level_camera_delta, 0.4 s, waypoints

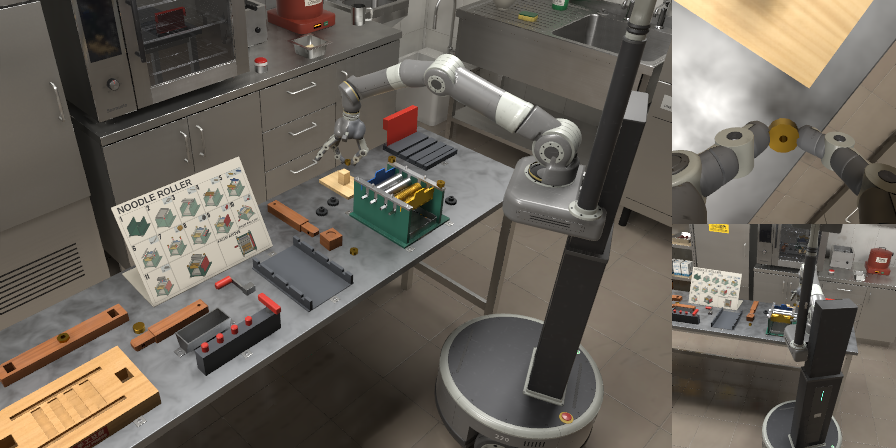R 54 1223 2081, -4 100 1, -96 -4 29, 19, tips 0 -23 175, 30 108 169, 0 19 177, -30 108 170. Base. Camera 2115, 0 59 81, 100 -1 0

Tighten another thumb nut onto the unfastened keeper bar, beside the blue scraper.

R500488500500500500485t500521491i500490505m500470486r500495502 B500500500
